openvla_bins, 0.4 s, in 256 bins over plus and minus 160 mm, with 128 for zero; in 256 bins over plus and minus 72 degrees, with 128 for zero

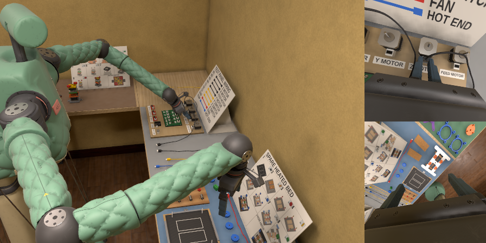R 152 248 1084, -2 82 57, -49 49 -72, 110. L 39 -33 2179, 58 61 55, 18 56 -81, 14. Base. Camera 1246, 2 -83 -56

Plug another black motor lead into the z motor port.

129 128 129 128 128 128 255 130 120 124 128 128 128 0 128 128 128
